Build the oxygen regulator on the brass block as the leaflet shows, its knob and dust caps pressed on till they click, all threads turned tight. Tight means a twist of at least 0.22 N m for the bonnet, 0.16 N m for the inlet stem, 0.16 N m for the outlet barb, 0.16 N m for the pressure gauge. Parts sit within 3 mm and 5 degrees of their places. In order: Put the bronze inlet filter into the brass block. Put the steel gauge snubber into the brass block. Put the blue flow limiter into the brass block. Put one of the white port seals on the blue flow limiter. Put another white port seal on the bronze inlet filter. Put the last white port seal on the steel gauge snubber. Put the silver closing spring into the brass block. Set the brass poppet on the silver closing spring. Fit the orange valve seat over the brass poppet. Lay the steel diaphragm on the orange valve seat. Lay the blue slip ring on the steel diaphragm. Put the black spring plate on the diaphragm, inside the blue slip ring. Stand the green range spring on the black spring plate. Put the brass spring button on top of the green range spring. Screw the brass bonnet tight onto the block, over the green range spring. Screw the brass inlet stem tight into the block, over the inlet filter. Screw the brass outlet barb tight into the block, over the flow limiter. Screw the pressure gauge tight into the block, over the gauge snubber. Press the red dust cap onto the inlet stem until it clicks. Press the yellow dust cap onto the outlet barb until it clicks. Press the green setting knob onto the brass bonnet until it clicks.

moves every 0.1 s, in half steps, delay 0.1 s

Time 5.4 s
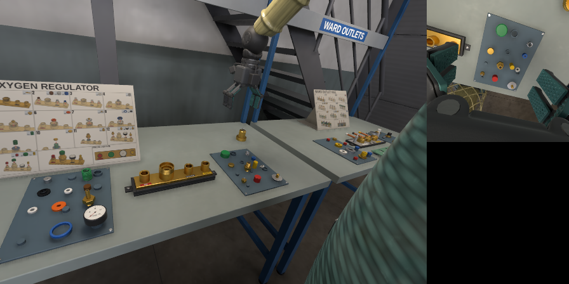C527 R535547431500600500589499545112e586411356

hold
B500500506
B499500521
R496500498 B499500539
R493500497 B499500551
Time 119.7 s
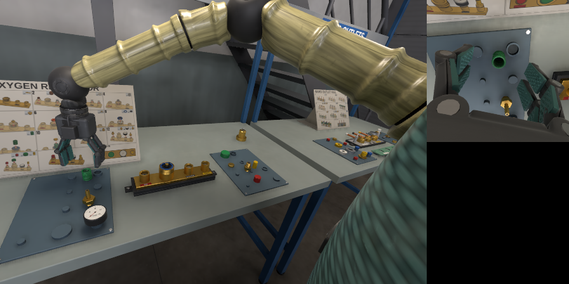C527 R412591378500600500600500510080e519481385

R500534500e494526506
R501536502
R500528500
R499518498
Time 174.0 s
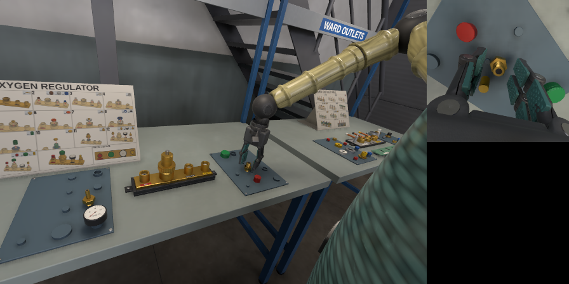C527 R553599416500600500418500557046e649470415

R499514498
R499506498
R499504498500500500468
hold
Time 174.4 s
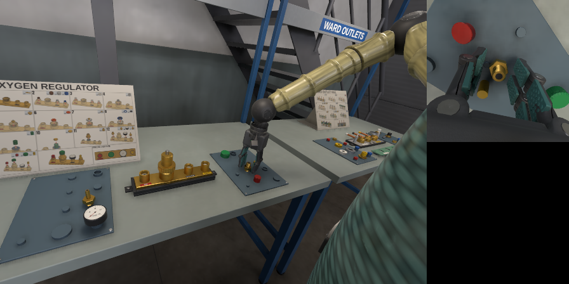C527 R553602416500600500418500557046e647471416

R500500500
hold
hold
hold
R499482498
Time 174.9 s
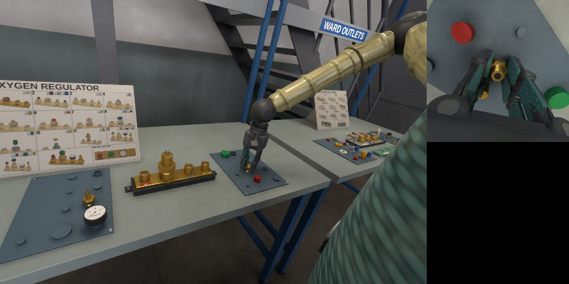C527 R553603416500600500418500557025e647471416

R493464497500496500500
R476444489500484500500e502478489
R456432481502470499500e483472492
R435430471502456499500e459466496
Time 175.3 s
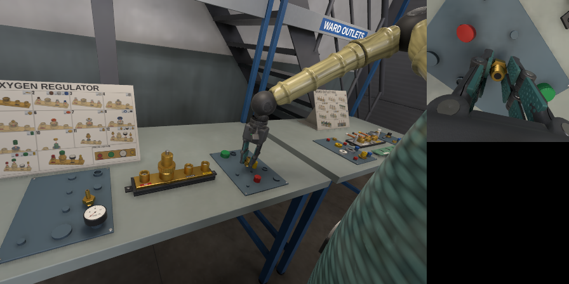C527 R549594415500600500413500550025e648468414

R419434465500444500500e441466501
R410440461500436500500e428472504
R406446459498434501500e423476503
R405452457498432501500e420482502
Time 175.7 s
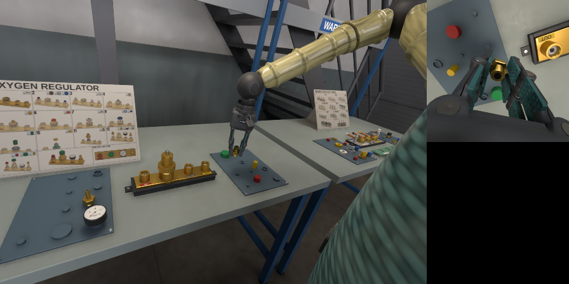C527 R532580408501600501400500510025e636461414

R403456459499432503500e418488504
R400460458501430502500e417494505
R399464456500430500500e411498504
R398468457500428500500e410502502
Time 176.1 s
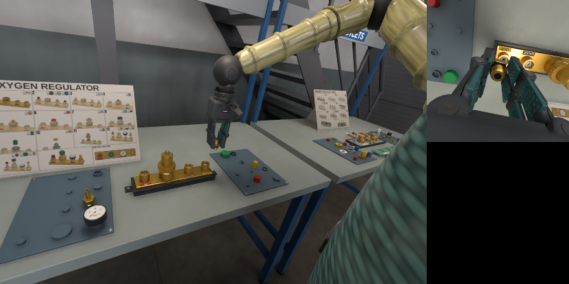C527 R511571399501600501409501459025e618457415

R398470457499428503500e412506501
R399476456499428503500e411512499
R399480456499428503500e408516496
R396486456501426502500e405522494
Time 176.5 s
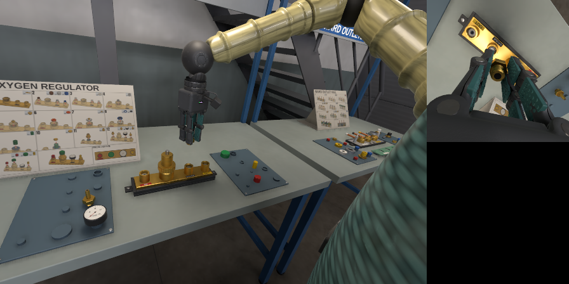C527 R489565390501600500443500418025e598458415

R394494455501426502500e402528493
R396508456499426503500e401536491
R406526459499432503500e405542491
R432554470501452502500e423548496
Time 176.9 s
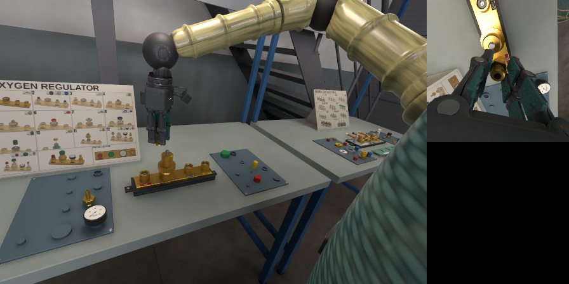C527 R469565381501600500488500401025e577464413

R460574483501472502500
R485576496
R498564501
R503546501
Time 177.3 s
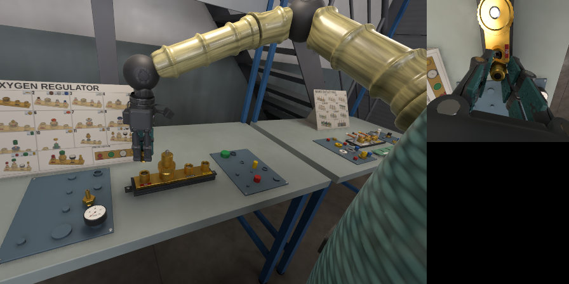C527 R458580377500600500513500401025e563474413

R503532501500500500500e497520507
R502518499
R500510500
R500504500
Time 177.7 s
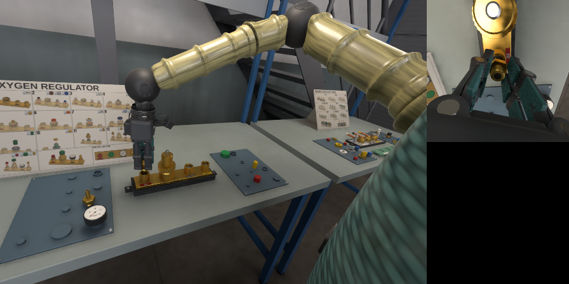C527 R459587377500600500513500401025e562478413

hold
hold
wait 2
R500508500
R500520500
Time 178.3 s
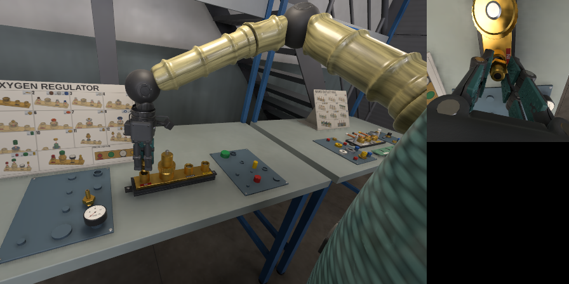C527 R459587377500600500513500401025e561478414

R500524500
R500518500500504500500
R500508500500524500500
R500504500500548500500e495496496
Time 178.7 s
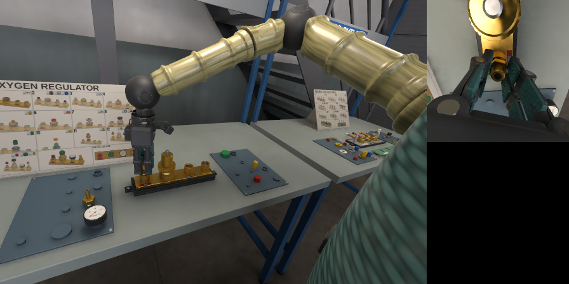C527 R459591377500600500512500401025e560480414

R500504500500574500500
R500504500500596500500
R500504500499606498500e485470481
R500504500499608498500
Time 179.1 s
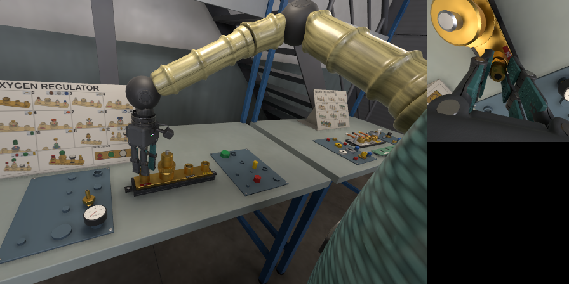C527 R459591377500600500462500408025e559475411

R500504500499608498500e486470478
R500504500499608498500
R500504500499610498500e481464472
R500504500499612498500
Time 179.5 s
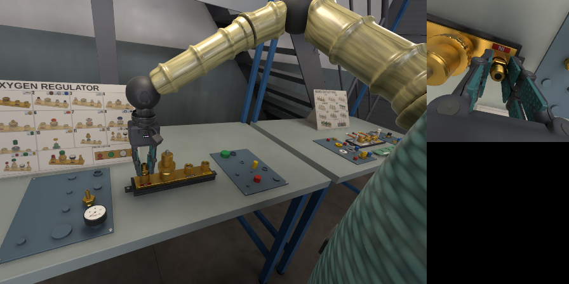C527 R459591377500600500407500463025e556469407

R500504500499614498500e476458463
R499504498499614498500
R501504497501614497500e470458455
R501504497501614497500
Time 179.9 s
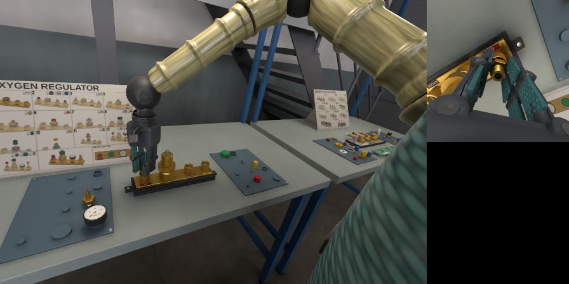C527 R459591378499600500410499544025e551459399

R501504497499612498500
R501504497499612498500
R501504497498612497500e463464440
R501504497498614497500
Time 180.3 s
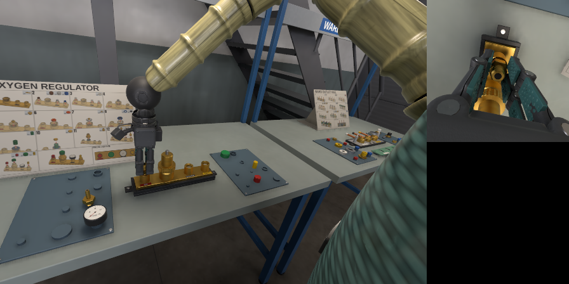C527 R459591378499600500472499596025e544449387

R501504497498614497500e461468434
R501504497499612498500
R501504497499612498500
R501504497499612498500e458478429
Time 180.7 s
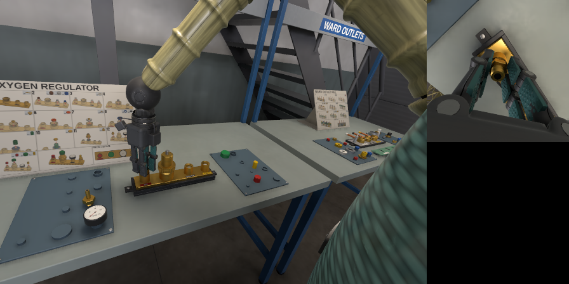C527 R459591378499600500553500585025e537442373

R502504499501614497500
R502504499501614497500
R502504499499608498500e463492433
R502504499499600498500
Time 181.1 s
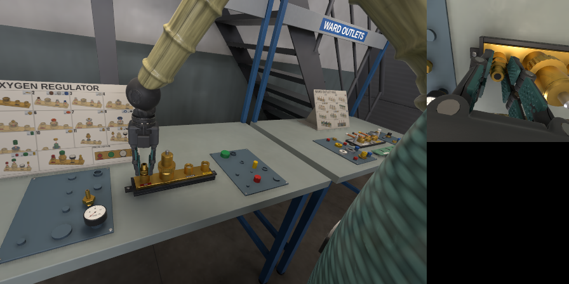C527 R459591378499600500596501527025e528437358

R502504499499594498500e477500458
R502504499501594497500e487502480
R502502499498594497500e494504494
R502502499498594497500e496504498
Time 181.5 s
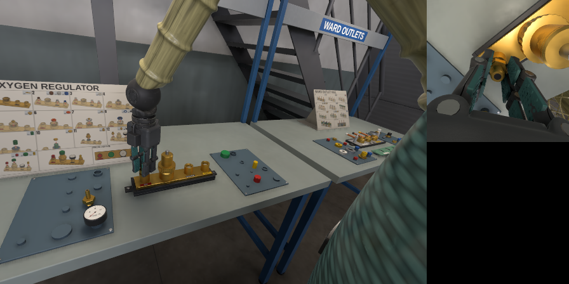C527 R458591378499600501585501448025e524436349

R502502499499594498500e501504504
R502502499499586498500e501502509
R502502499499570498500e498502501
R502502499499546498500e497502499
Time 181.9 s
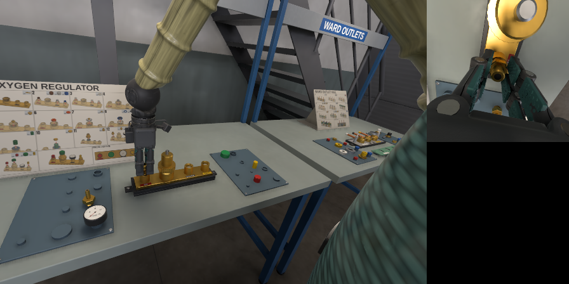C527 R458591378499600500533501406025e524436349

R502502499499522498500
hold
hold
R502502499499498498513
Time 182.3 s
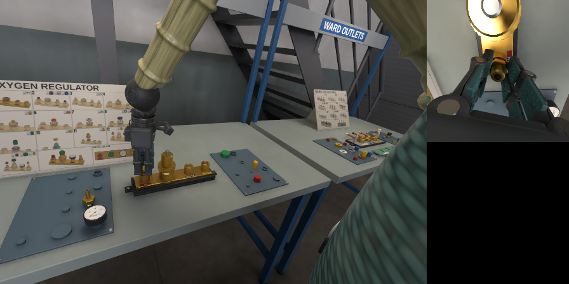C527 R458591378500600501512501401025e524436349

hold
hold
hold
R500498500500496500500
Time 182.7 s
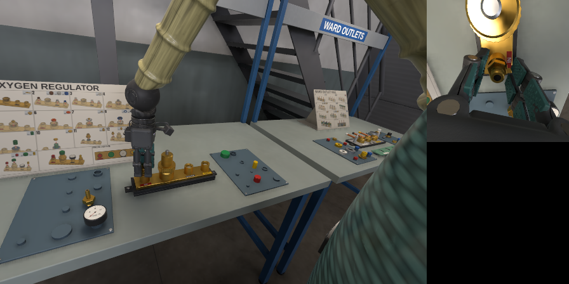C527 R459591377500600500513500401038e524437349

R499498498500476500500
R499496498500452500500
R499496498498424501500e528504553
R500498500499400503500
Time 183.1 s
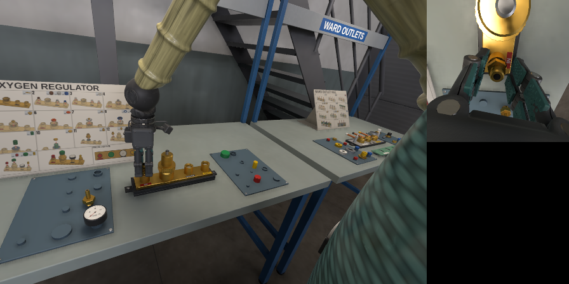C527 R459591377500600500530500405038e525437351

R501500502501390502500e538516576
R500500500500388500500
R499500498500388500500
R500500500501388502500e539528573
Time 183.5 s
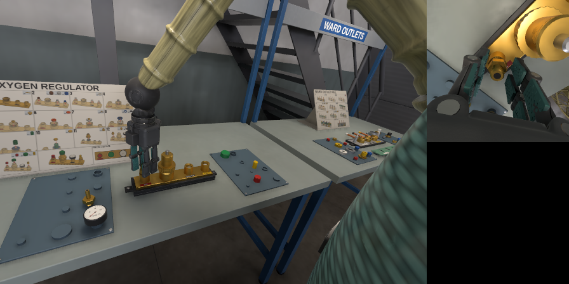C527 R459591377500600500589500454038e533439367

R500500500501388502500
R500500500498388501500
R500500500500388500500e537542571
R500500500500388500500
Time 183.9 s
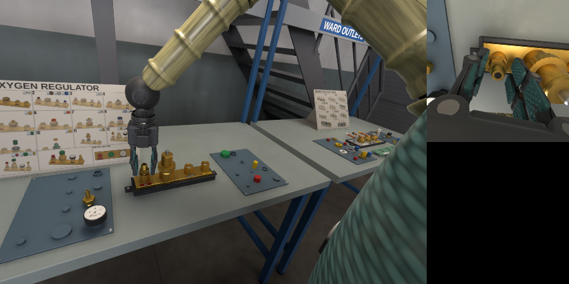C527 R459591377500600500594500535038e541446382

R500500500500388500500
R500500500501390502500e532546556
R499500498501388502500
R500500500500388500500
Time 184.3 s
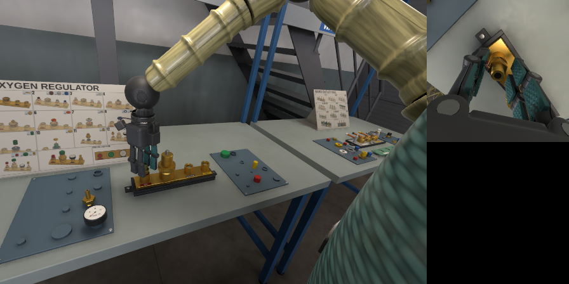C527 R459591377500600500537500593038e549455395

R500500500500388500500e526546543
R499500498501388502500
R500502500501390502500e521544536
R502500499500392500500
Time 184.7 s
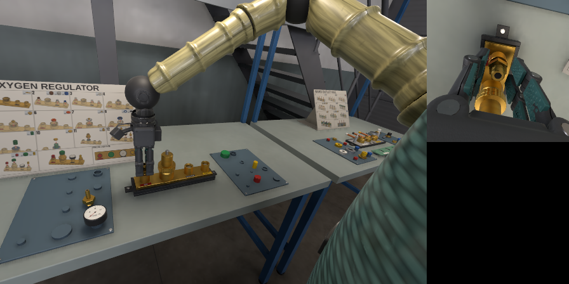C527 R459591377500600500455500589038e554465404

R500500500500394500500e520542530
R500500500501394502500
R500502500501394502500e515536523
R499500498500394500500
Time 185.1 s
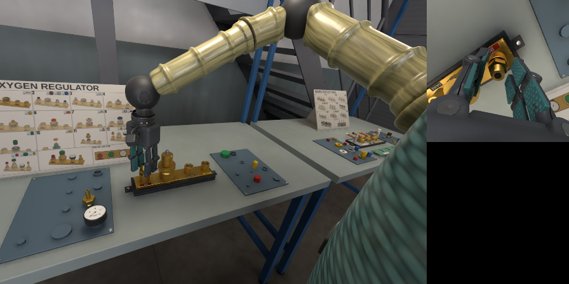C527 R459591378500600500405500530038e558473410

R502502499500392500500e512532518
R500500500501392502500e512536518
R500500500501394502500
R500498500500394500500e509528513
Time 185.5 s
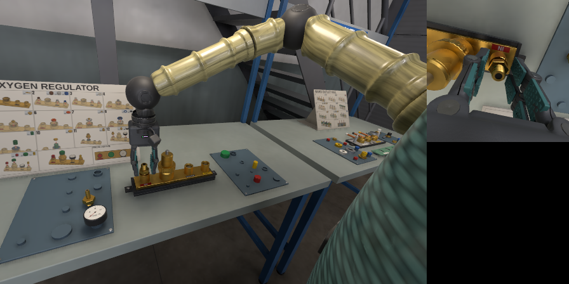C527 R459591377500600500412500453038e560480414

R499500498500392500500
R500502500501392502500e508528512
R500500500501402502500
R502500499500422500500e506520508
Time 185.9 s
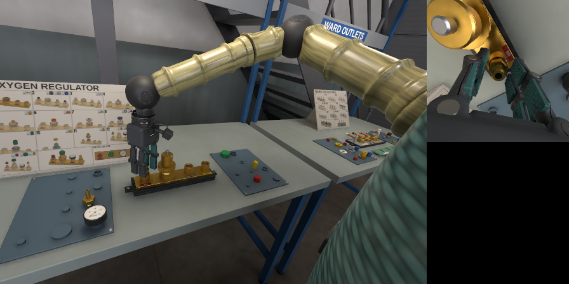C527 R459591377500600500472500404038e562486417

R499498498500448500500
R499500498500476500500
hold
hold
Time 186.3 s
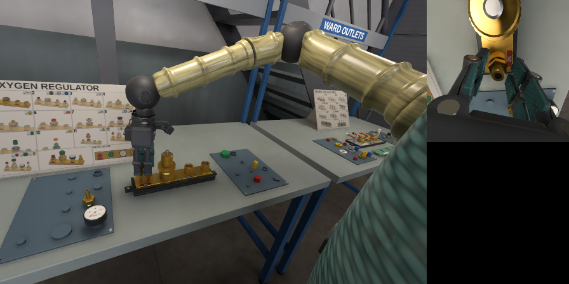C527 R459591377500600500513500401038e563489418

R500500500
R500500500500500500475
hold
hold
hold
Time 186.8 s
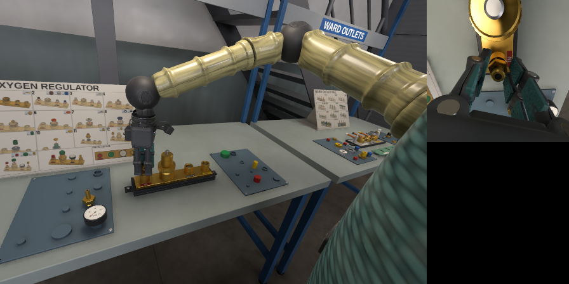C527 R459591377500600500513500401025e563489418

hold
hold
R500500500500512500500
R500500500500534500500
R500502500500558500500e498490497
